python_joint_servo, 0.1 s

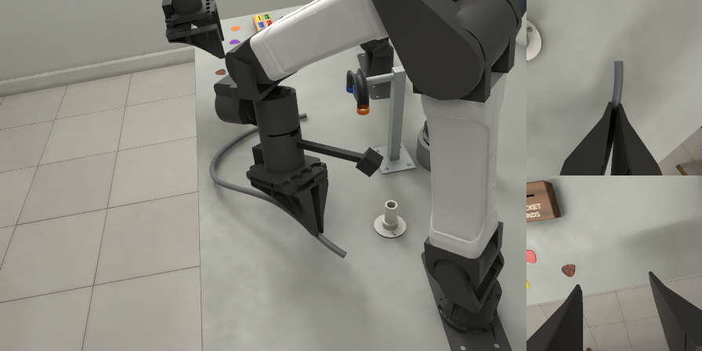R joints 1 27 72 84 91 -4, 398 -297 120, -4 -2 -100, -9 100 -1, 75. L joints 40 9 112 71 101 -2, 241 190 65, -3 27 -96, 69 70 18, 8. Camera 252 627 570, 9 -74 -67, -99 1 -13
right.servo_j([0.025, 0.473, 1.249, 1.460, 1.587, -0.062])
right.gripper.move(0.075)
left.servo_j([0.705, 0.154, 1.956, 1.237, 1.761, -0.036])
left.gripper.move(0.008)

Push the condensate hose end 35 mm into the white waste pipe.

left.servo_j([0.803, 0.019, 2.009, 1.218, 1.786, 0.079])
left.gripper.move(0.000)
